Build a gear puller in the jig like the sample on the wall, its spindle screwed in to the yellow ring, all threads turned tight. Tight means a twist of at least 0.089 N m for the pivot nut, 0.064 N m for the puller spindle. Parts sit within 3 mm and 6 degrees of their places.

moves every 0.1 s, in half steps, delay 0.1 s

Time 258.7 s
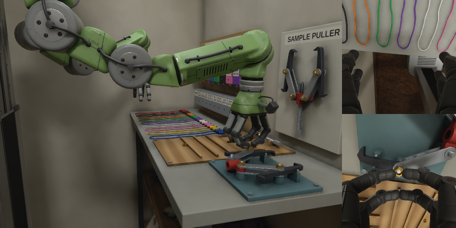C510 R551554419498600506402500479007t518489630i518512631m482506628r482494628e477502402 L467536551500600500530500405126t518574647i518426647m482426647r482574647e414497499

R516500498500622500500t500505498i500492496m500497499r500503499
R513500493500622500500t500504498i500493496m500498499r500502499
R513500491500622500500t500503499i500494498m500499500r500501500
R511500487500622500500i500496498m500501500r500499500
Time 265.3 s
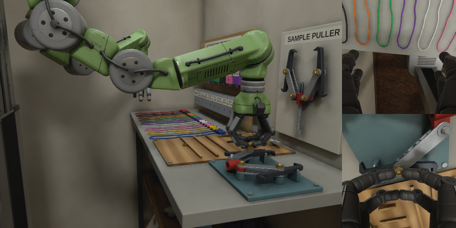C510 R553554419501600507403500523007t518488630i518512631m482506628r482494628e477504402 L467536551500600500530500405126t518574647i518426647m482426647r482574647e414497499

R513502491500624500500t500503498i500494497m500500501
R511500487500622500500t500503499m500500501r500500501
R509500485500622500500i500495498
R504500483500622500500t500503499
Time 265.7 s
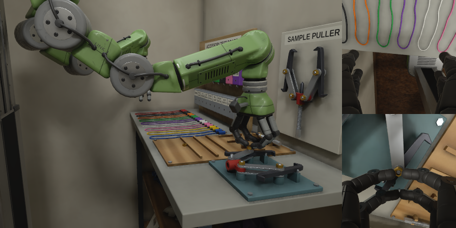C510 R556554417506600503455500589007t518488630i518512630m482507629r482493629e477506402 L467536551500600500530500405126t518574647i518426647m482426647r482574647e414497499

R500500482500622500500m500501500r500500499
R496502482500622500500t500502499i500496498r500499500
R494502482500622500500
R490502483500622500500
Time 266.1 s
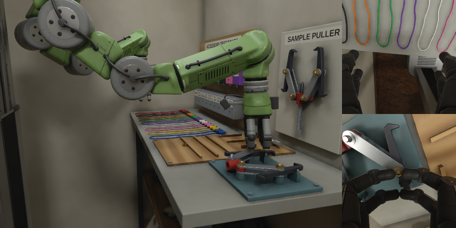C510 R556554413506600498539500592007t518488630i518511630m482508629r482492629e477507402 L467536551500600500530500405126t518574647i518426647m482426647r482574647e414497499

R486500485500622500500t500503499i500495498m500499500r500501500
R483500488498622500500m500498499r500502499
R481500492498624500500i500494497
R480502496500624500500i500495497m500499499r500501499
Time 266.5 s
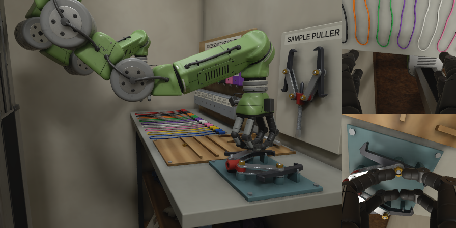C510 R553554410502600493596500529007t518488631i518512631m482507629r482493629e477508402 L467536551500600500530500405126t518574647i518426647m482426647r482574647e414497499

R480502500500622500500i500495498
R480502504500622500500m500501500r500499500
R482500506500614500500
R488500505500574500500
